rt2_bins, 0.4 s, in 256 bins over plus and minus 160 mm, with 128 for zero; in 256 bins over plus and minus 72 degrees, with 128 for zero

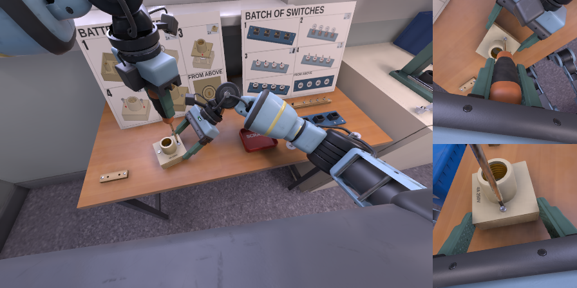R 493 71 27, -31 76 -58, 93 38 0, 86. L 489 79 187, 0 0 -100, -71 -70 0, 29. Camera 224 -9 426, 54 -7 -84, -13 -99 0

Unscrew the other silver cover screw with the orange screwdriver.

0 128 128 128 128 128 128 76 128 129 128 128 127 40 254
